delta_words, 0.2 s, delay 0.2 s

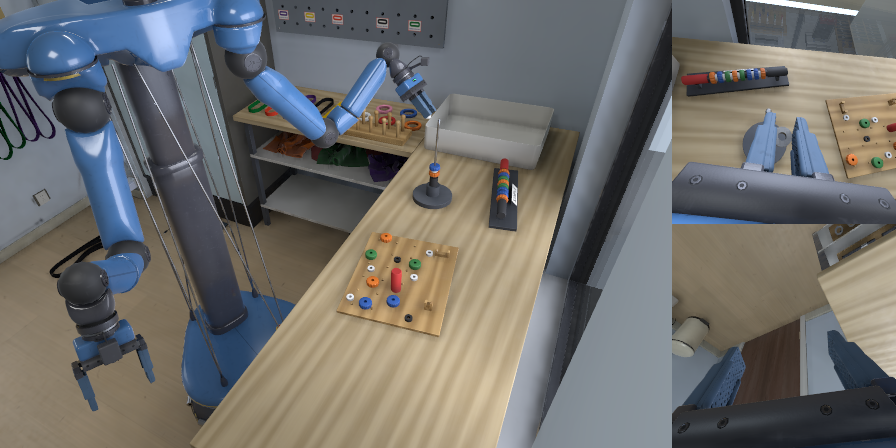R -459 761 473, 11 93 -36, 78 15 61, 94. L 261 656 1366, 56 71 -43, -60 -1 -80, 21. Base. Camera 1003, -4 63 78, 100 6 0

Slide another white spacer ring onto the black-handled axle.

R right 0 L right 14 up 4 away 14 tipaway 0 close 21 B500500500
